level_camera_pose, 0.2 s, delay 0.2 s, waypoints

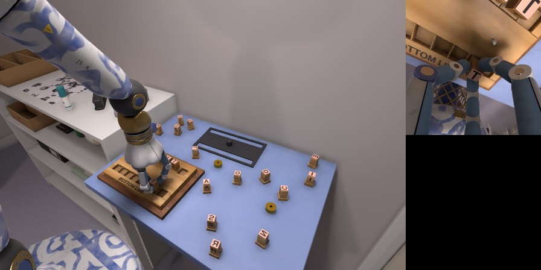R -160 457 415, 1 100 0, 84 0 -55, 15, tips 0 -14 145, 15 8 146, -14 7 146. Base. Camera 510, -3 60 80, 100 6 0
R460614354501600500584500445015t500500500i500500500m500500500 B500500500

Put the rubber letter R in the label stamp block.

R460614354500600500583500445000t500502499i496499498m504499499
